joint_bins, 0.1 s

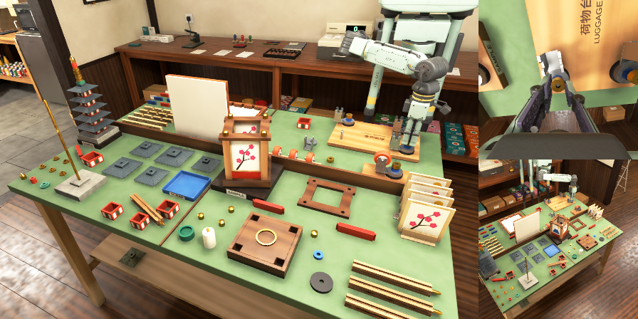R joints 51 110 -87 103 110 -88 150, 712 25 74, 0 0 -100, -99 14 0, 23. Torso joints 596. Base. Camera 1796 -100 642, -74 -38 -56, -43 90 -5

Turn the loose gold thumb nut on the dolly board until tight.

128 128 128 128 128 128 128 23 128 128 128 128
